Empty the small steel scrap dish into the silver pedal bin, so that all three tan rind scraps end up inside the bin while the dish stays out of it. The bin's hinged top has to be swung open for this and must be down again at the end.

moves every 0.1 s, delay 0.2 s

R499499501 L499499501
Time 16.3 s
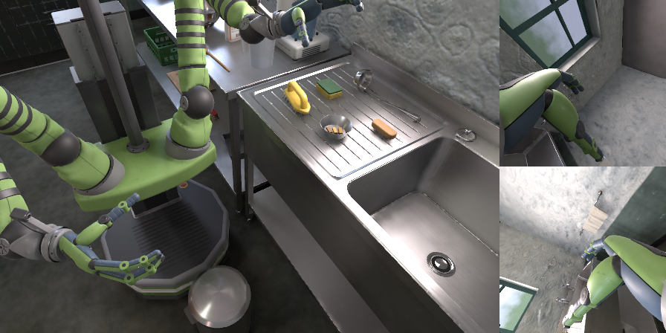C547 R449627334588487545546506411118t515472641i523610644m506610644e343583396 L543575429539489408419544461118t515527641i523390644m506390644e448588547

hold
Re495502497
Re492503495
Re490503495
Re491503495
Re491503495
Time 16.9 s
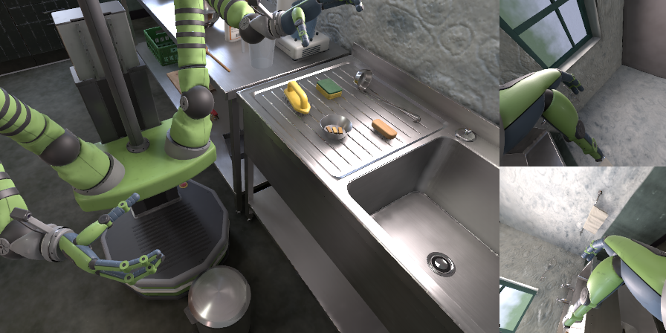C547 R449627334588487545546506411118t515472641i523610644m506610644e340584395 L543575429539489408419544461118t515527641i523390644m506390644e448588547

hold
Re492504495
R499502501501500501500t500503501i500496500m500496500 L501504502500499500500t500497501i500504500m500504500
R496511502503502506500t500509502i500491500m500491500 L503515504502494501500t500491502i500509500m500509500
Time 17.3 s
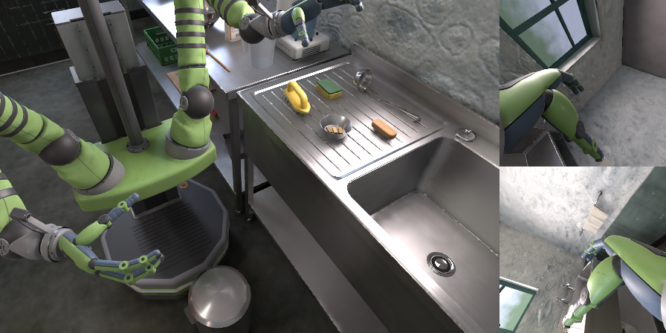C547 R449627334588487545546506412118t515472641i523610644m506610644e337585393 L543575429539489408419544461118t515527641i523390644m506390644e448588547

R493522504505503512500t500510502i500488500m500488500 L506528507505489503500t500490502i500512500m500512500
R490535506507504519500t500509503i500488500m500488500 L508541510508484505500t500491503i500512500m500512500
R487544507509506524500t500511501i500488500m500488500 L509548511510481506500t500490501i500512500m500512500
R486551508509507527500t500510500i500488500m500488500 L511552510512479507500t500491500i500512500m500512500
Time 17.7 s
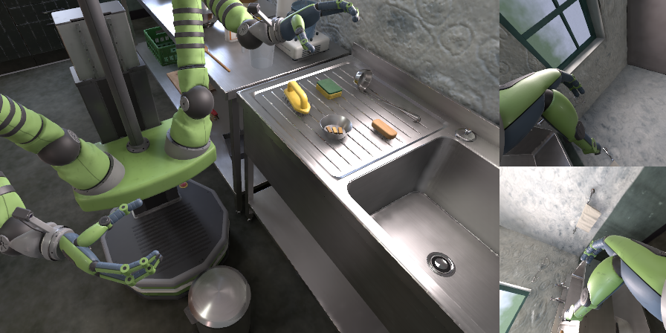C547 R447635335591496542542517411100t515483644i523597644m506598644e334584395 L545584431549495413423543454100t515517644i523403644m506402644e444586543

R485554508507509528500t500506499i500488500m500488500 L512552510515479508500i500512500m500512500
R486557508505509529500t500504500i500488500m500488500 L512551510517480510500t500496499i500512500m500512500
R486558509503510529500t500503498i500488500m500488500 L511550511518481511500t500499497i500512500m500512500
R486560509500510529500t500509499i500488500m500488500 L510550512519482512500t500493499i500512500m500512500
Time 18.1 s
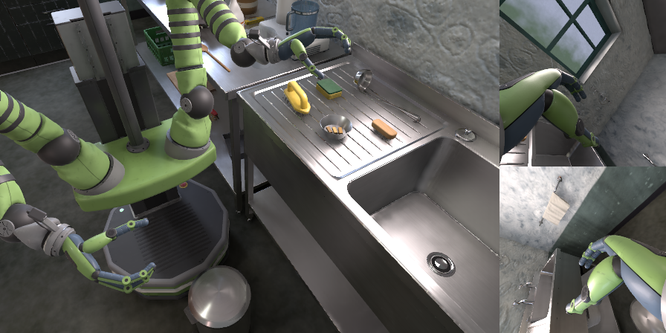C547 R442656337591524533523538410078t515489645i523582644m506582644e332583400 L551604436569515430432546443078t515511645i523418644m506418644e442582533

R487561509497509529500t500508501i500495500m500495500 L509548515520482513500t500490502i500505500m500505500
R488561509495508528500t500509501i500496500m500496500e511503489 L507544516520484514500t500489502i500504500m500505500
R489560509493507526500t500511502 L505540517519485514500t500488502
R489563510491506525500t500512501 L504539518519486515500t500489501m500502500
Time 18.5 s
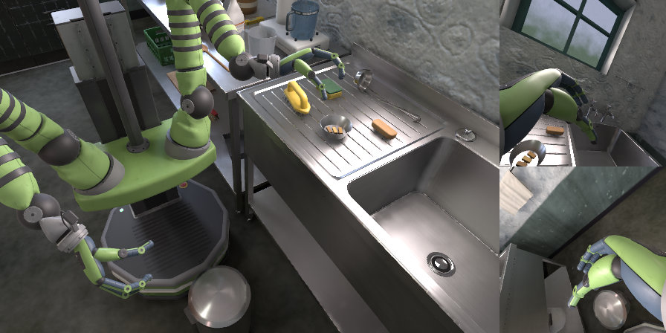C547 R437680340580555522498540408057t515500645i523571644m506572644e334582400 L555624442578541454438550440057t515500645i523429644m506428644e446578525

R490566510489504525500t500507501i500495499m500497499 L504541518520486516500t500498501i500503500m500502500
R490569511487503524500t499500500i500501500m500499500 L505541517520486517500t500489502i499509498m500504499
R490570511486501523500t500502500i500499500 L505541516520486518500t500496500i500499500m500499500
R490571511485499519500t500502500i500502500m500501500 L506540516520486518500t500493500i500502499m500501499
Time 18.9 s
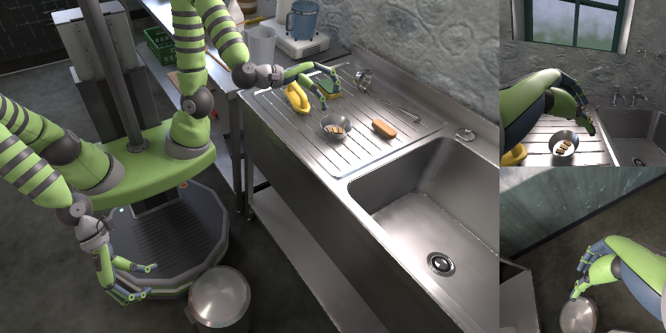C547 R432706342560580509481525405044t515510646i523568643m506569643e343587389 L556640450574565481438553441043t515491647i523434643m506432644e453577518

R490571510485497517500i500501500m500501500 L506541515520487519500t500501499i501495501m500498500
R490572510486496513500e552551448 L507541513520487518500
R490573510488495510500 L507541512519487518500i500497501
R489574510490495505500 L507537509516489515500
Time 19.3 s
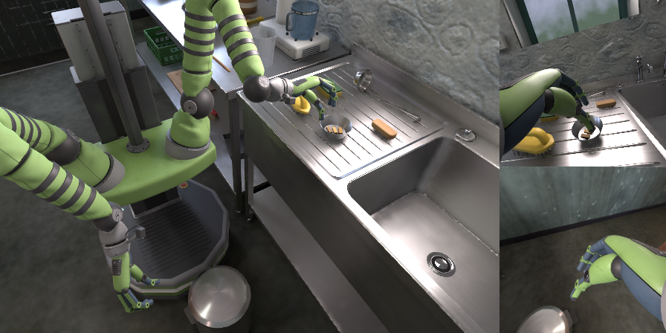C547 R427733345540591495481503402044t515511646i523570644m506570643e362600371 L558657457557581511436553444040t515487646i523431644m506431643e471577510

R490574510491494501500 L505530506513491512500
R490574509492495497500 L503518504508495508500
R491574509493495494500 L501508502
R491575509493496491500
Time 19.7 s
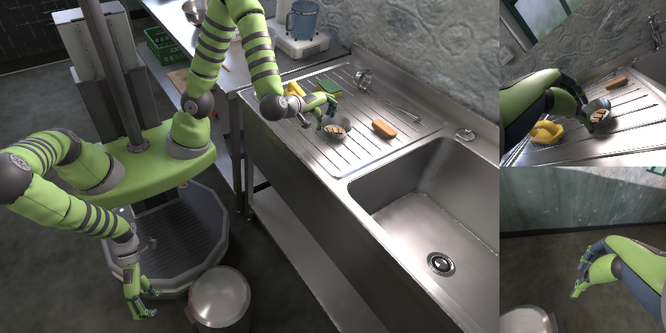C547 R424761348538592487488490401044t515511646i523570644m506570644e378628354 L559669460540586532434551446042t515487646i523430644m506431643e488582503

R492576509494497488500e503609473
R494577509493497485500e493614480 Le501500499
R496577509493497482500
R500575510492496480500
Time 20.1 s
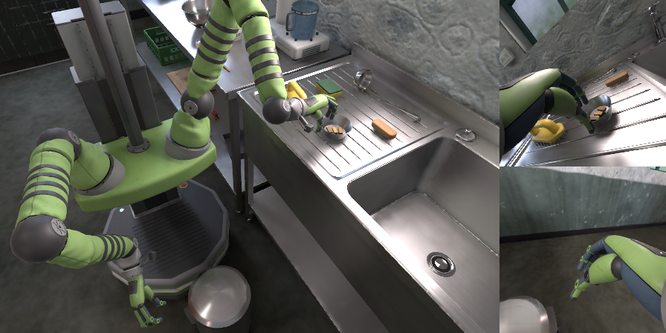C547 R422789351550584481491484402044t515511646i523570644m506570644e381666343 L559669461539586532433551446042t515487646i523430644m506431643e489582503

R503570509492496480500
R505558508492497483500
R505543506493498487500
R504524503496499492500
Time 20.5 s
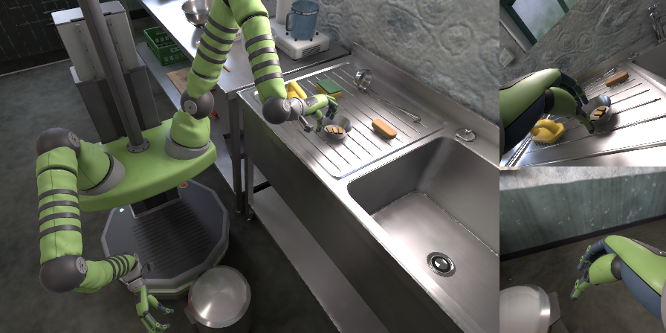C547 R424814354570568476491476403044t515511646i523570644m506570644e378704347 L559669461540586532433551446042t515487646i523430644m506431643e489582503

R502510501
hold
hold
hold
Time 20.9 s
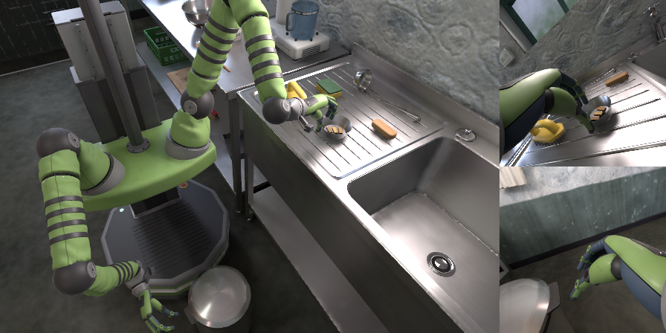C547 R425820354575562475490473404044t515511646i523570644m506570644e378713350 L559669461540586532433551446042t515487646i523430644m506431643e489582503

hold
hold
R500498500 L499498501
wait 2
R499499501 L499499501
hold
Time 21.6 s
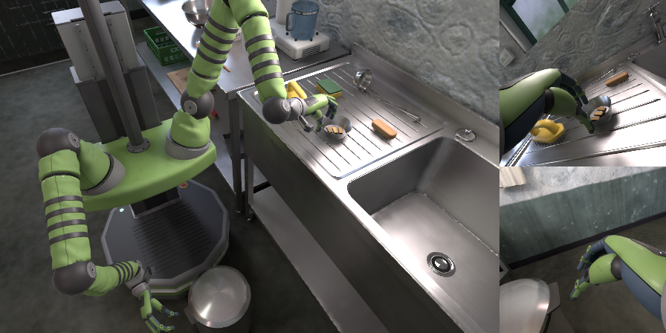C547 R425820354574562475490473404044t515511646i523570644m506570644e378712350 L559669461540586532433551446042t515487646i523430644m506431643e489582503

hold
R507506502 L501507500t500498500i500503500m500501501
R515512503 L504515500500499499500t500495500i500506500m500504501
R520517505499500500500 L506522501t500495500m500505500
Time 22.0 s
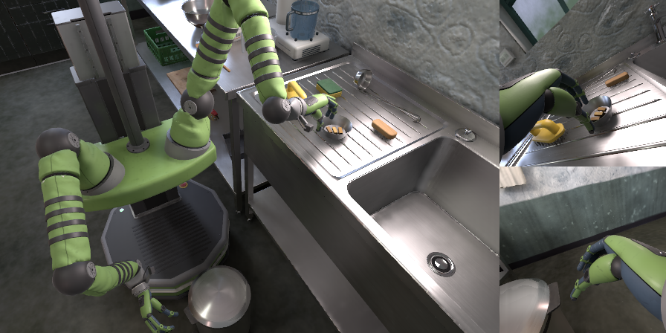C547 R426820355574562475490473404044t515511646i523570644m506570644e378713350 L559670461540586532433551446041t515487646i523431644m506431643e489582503

R520518505 L507523503t500495500i500506500m500506500
R518517505 L506521505t500495500i500506500m500505500
R515513504 L505517505t499495500i500506500m500505500
R509501503500499500500 L503510503t499495500i500506500m500505500
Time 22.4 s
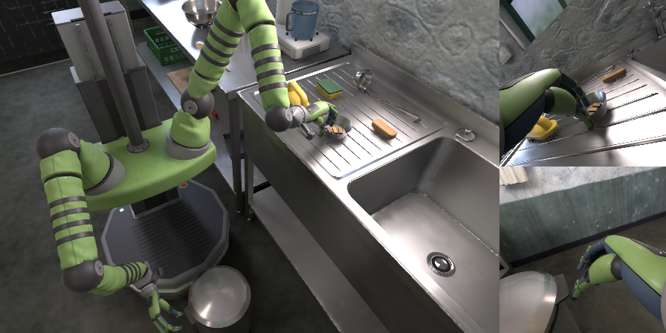C547 R433827356574562474490473404044t515511646i523570644m506570644e381719354 L562678461540586533434552445026t515480647i523439644m506438644e496585500

R504488501500498500500 Lt500495500i500506500m500505500
R502474499498494501500 L499500501t500495500i500506500m500505500
R503467499495489502500e514468490 Lt500495500i500506500m500505500
R506459501490484504500 Lt500496500i500506500m500505500
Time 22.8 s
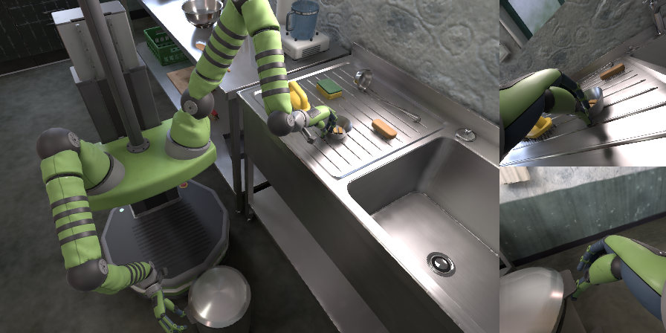C547 R436824357575562476492472404043t514512646i523570644m506570644e383717354 L563681462540586533434552445013t515474647i523447644m506444644e498586500

R509454502487480505500 Lt500496500i500506500m500505500
R512451504484478505500 Lt500496499i500500499m500506499
R514451506484476504500 Lt500501500m500506500
R516452509484476504500 Lt500498500i499505498m500501499
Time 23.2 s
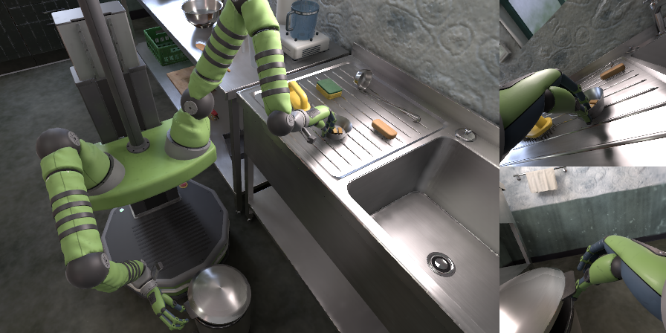C547 R439809358576564484516458411044t514512646i523570644m506570644e391701351 L563681462540586533434552445005t515471646i524451645m506450644e498586500

R518453511484476503500t502500500 Lt501492500i498509497m500502498
R520454514483476503500e535456516 Lt501489500
R522456516483476502500 Lm500502498
R524460518484475502500 Lt501490499i499508497m500503498
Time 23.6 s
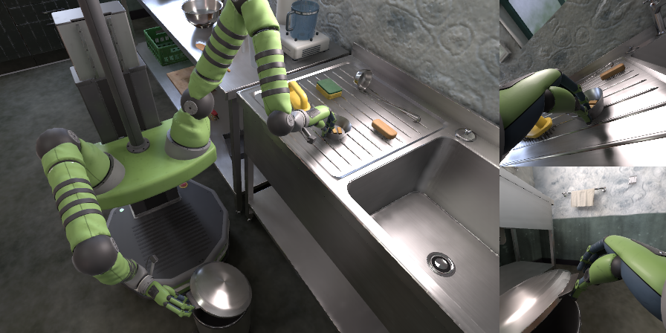C547 R445792362576565494544443431044t515512646i523570644m506570644e403684354 L563681462540586533434552445003t515470647i523452644m506451644e498586500

R526464520484475502500
R528469522484476503500t501499500 Lt501490499i498509497m500503499
R530472524484477505500e533462535 L499498500t501488500
R533475527484478508500e534458542 L499492500501502500500t501487500i497510496m500504499
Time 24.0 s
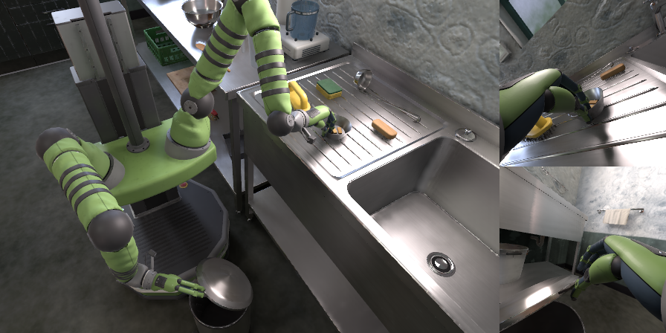C547 R455778370574567504563433461044t515512646i523570644m506570644e415669363 L563681462540585533434552445003t515470646i524452644m506451643e498585499

R537476530483479510500e534453549 L498484500501505499500t501486499i497511495m500504498
R540476532483480512500e530450554 L495473498501507498500
R541478533484482513500e526451558 L491467496501509498500
R543479533489487514500t500501500e519452558 L486464491502511498500
